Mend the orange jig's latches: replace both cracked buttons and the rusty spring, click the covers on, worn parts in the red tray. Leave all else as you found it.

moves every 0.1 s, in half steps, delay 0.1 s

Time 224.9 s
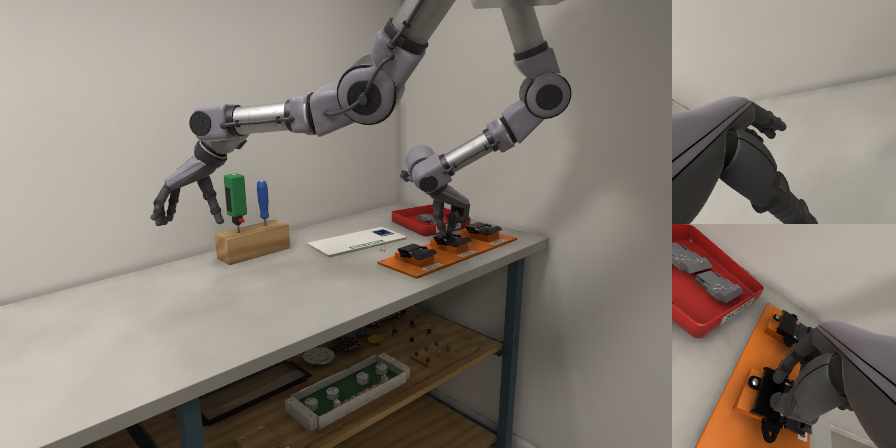C516 R567608595499600500586501550004t514533625i522561625m505544574r489540566l473538559e608518551 L419573522500600500598500481096t515512623i526395624m505394625r484394622l460398603e510509471

R498496499t502496500i500501500
Rt498504499i500496499
Rt497506498
Ri500497499
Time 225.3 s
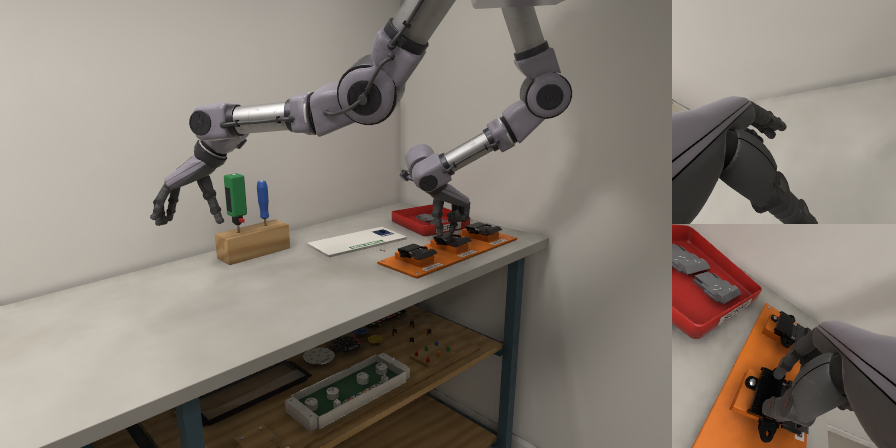C516 R567607595499600500586500550014t518525626i522565626m505544574r489540566l473538559e608518551 L419573522500600500598500481096t515512623i526395624m505394625r484394622l460398603e510508471

Rt499503499
hold
R502500501
hold
hold
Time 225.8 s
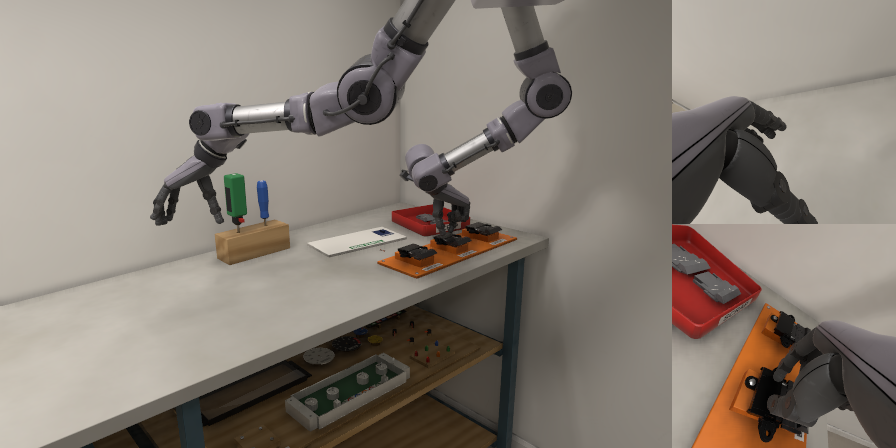C516 R567607595500600500586500550007t515530624i522562625m505544574r489540566l473538559e608518551 L419573522500600500598500481096t515512623i526395624m505394625r484394622l460398603e510508471

hold
R500494500t499497500i500504500
R500490500t500493500i501507500
R495490504501500498500t500490500i501510500
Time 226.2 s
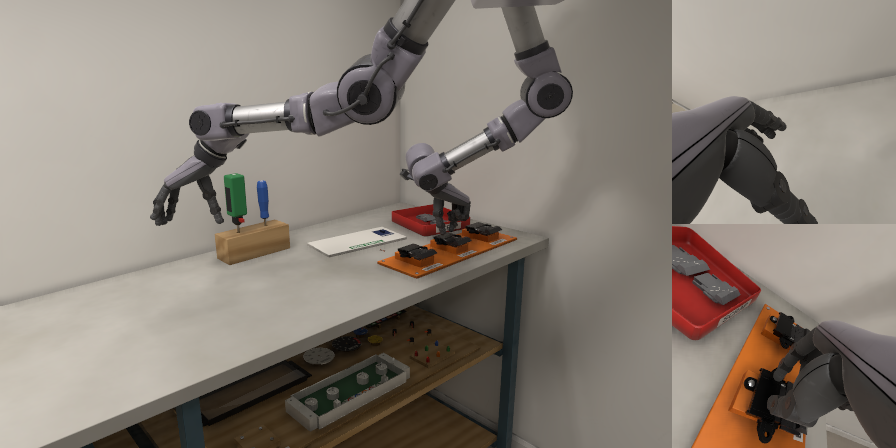C516 R567606595500600500586500550009t515529624i522564625m505544574r489540566l473538559e608518551 L419573522500600500598500481096t515512623i526395624m505394625r484394622l460398603e510508471

R491492506t500490500i501510500
hold
R499500502
hold
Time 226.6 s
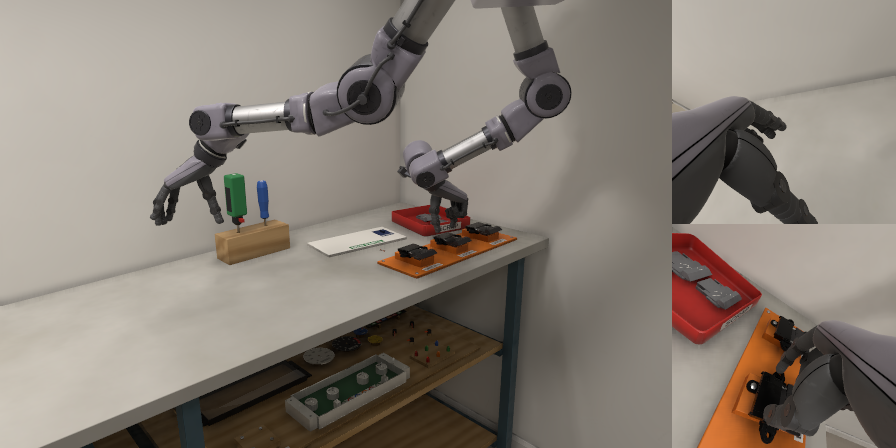C516 R566605596500600501586499550025t515519624i523575625m505544574r489540566l473538559e608518552 L419573522500600500598500481096t515512623i526395624m505394625r484394622l460398603e510508471

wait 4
Rt500499500i500501500
Rt500492501i501509502
Rt500482501i502519502
Rt500474499i502525499
Rt500477497i502521497
